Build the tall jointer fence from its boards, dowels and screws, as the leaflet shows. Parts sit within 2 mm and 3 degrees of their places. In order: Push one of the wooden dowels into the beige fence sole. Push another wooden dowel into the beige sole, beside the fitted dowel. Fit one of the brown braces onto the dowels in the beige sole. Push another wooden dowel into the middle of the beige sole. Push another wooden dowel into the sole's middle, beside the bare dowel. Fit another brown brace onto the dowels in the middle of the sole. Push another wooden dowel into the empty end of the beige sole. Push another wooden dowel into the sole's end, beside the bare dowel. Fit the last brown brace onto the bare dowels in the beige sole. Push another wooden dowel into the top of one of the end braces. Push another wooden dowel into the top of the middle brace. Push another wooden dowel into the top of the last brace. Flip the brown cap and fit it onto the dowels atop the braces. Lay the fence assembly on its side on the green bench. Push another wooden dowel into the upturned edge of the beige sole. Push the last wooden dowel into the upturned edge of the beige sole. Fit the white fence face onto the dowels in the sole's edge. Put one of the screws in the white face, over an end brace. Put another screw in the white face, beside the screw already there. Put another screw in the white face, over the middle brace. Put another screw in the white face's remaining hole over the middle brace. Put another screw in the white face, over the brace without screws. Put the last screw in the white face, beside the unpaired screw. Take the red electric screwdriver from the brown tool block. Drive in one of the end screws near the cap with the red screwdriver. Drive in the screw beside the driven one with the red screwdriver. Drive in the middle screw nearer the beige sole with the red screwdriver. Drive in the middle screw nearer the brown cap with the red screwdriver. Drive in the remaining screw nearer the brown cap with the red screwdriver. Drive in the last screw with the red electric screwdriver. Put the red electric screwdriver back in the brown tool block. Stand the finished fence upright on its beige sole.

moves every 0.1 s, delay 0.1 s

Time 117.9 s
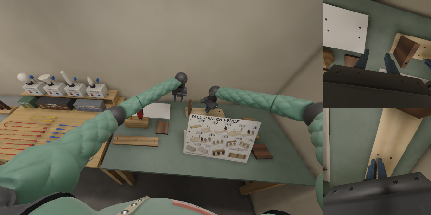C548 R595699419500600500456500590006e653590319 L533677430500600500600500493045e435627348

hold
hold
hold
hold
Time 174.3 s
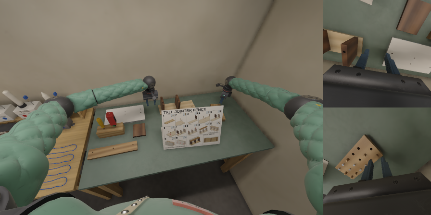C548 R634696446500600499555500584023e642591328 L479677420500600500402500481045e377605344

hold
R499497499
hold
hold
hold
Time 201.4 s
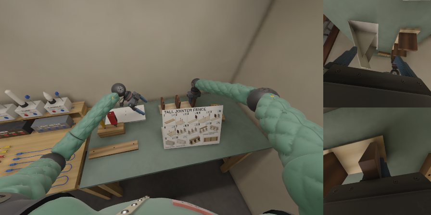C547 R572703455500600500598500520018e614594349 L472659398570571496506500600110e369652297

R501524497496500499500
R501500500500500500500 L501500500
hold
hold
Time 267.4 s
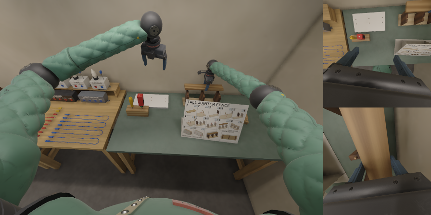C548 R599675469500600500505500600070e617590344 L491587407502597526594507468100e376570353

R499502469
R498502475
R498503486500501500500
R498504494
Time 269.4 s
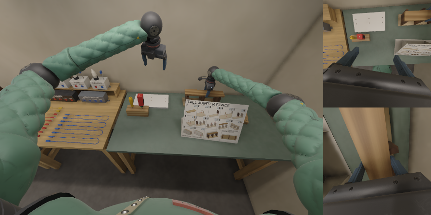C548 R598680456499600500506500600070e631594336 L491587408501597526594507468100e376570353

hold
R500501498
R500499498
R501497499
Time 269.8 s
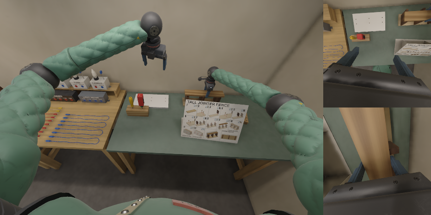C548 R598681456500600500506500600070e630594336 L491587408501597526594507468100e376570354

hold
R501499499
R501501499
R501502499
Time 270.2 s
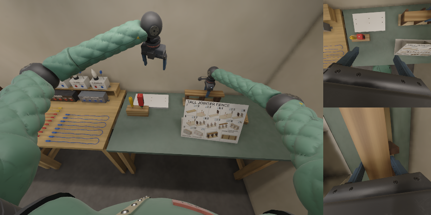C548 R598681456500600500506500600070e631594336 L491587408501597526594507468100e376570353

hold
hold
R501504499
R501506499501500500514
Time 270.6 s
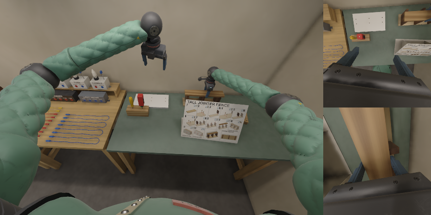C548 R599681457500600500506500600070e630595336 L491587408501597526594507468100e376570354

R501507499
hold
hold
R498498499
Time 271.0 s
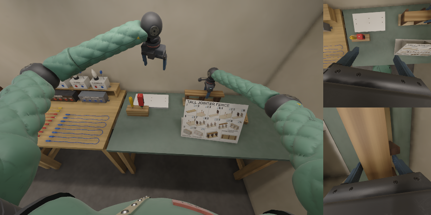C548 R599683457500600501506499600084e630595336 L491587409501597526594507468100e376570354

R494488497
R490478496e491492508
R487474496
R489478496
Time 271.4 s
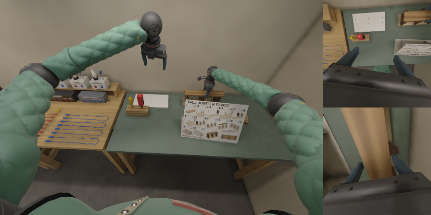C548 R596678456500600501506499600084e631594335 L491587408501597526594507468100e375570353

R492487497
hold
hold
R500499499500500500460
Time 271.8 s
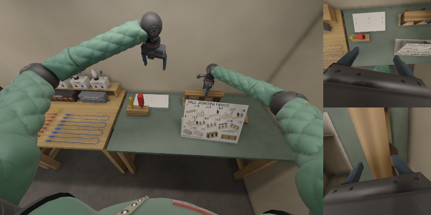C548 R594674456500600501506499600084e633591336 L491587408501597526594507468100e376570354

R500498499500500500460
R500497498500500500460
R499497498500500500460
R499498498500500500462
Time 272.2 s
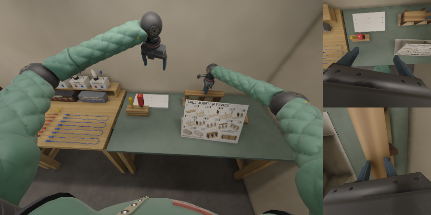C548 R594674455500600500506500600028e632591335 L491587408501597526594507468100e376570353

R499498499
hold
hold
R499499499
R499503499
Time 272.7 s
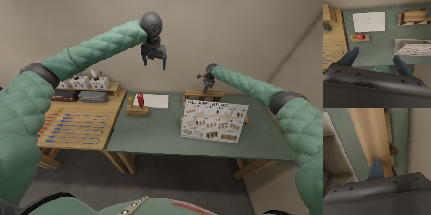C548 R594674455500600500506500600000e632591335 L491587408501597526594507468100e376570353

R499507498
R499509498
R499510499
R499513499
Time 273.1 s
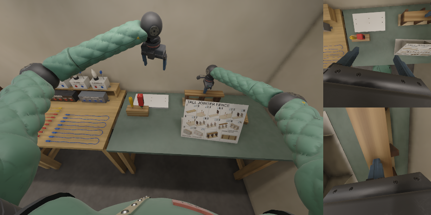C548 R594677455500600500506500600000e632593336 L491587408501597526594507468100e376570353

R500518499
R500522499
R500524499
R500524499
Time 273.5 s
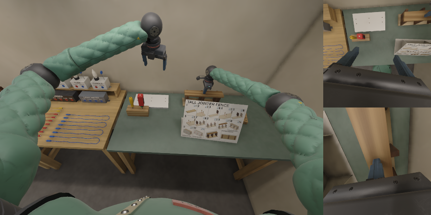C548 R595678457500600500506500600000e630594339 L491587409502597526594507468100e376570356

hold
hold
hold
R500512499
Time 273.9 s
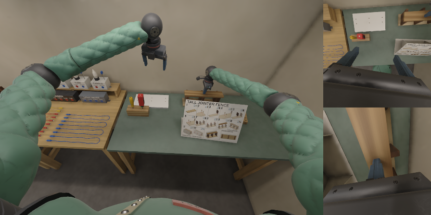C547 R595678458500600500506500600000e629594340 L491588410502597526594507468100e377571357

R502502499
R513493498
R529486497e509492497
R543485494e511491496
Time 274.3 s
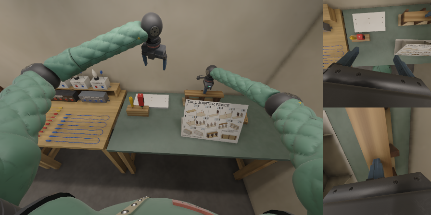C548 R596677457500600499506501600000e631593337 L491588410501597526594507468100e376570354

R548489492e506496497
R544495492e499501500
R535499495
R518505499
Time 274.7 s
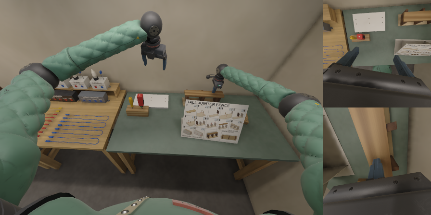C548 R615674454500600500506500600000e640590331 L490587407501597526594507468100e375570353

R509511500
R501513500
R499513499
R499515498
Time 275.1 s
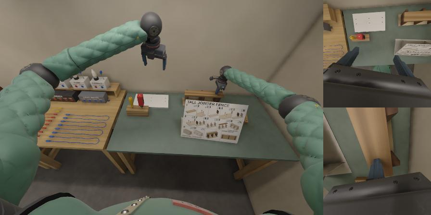C548 R620678454500600500506500600000e639592331 L490587408501597526594507468100e375570353

R499520498
R499522498
hold
hold
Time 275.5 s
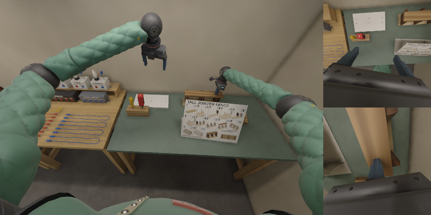C548 R621678457500600501506499600000e638593334 L491587409502597526594507468100e377570356

hold
R500510498
R497500498
R484492499
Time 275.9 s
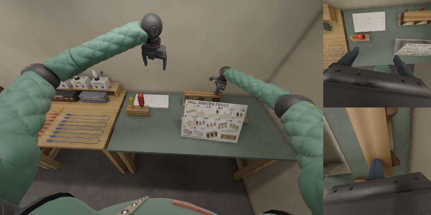C548 R621678456500600500506500600000e638593334 L491588410502597526594507468100e377571356

R467486500e488496510
R452484499e481497514
R445488498e474500518
R441494499
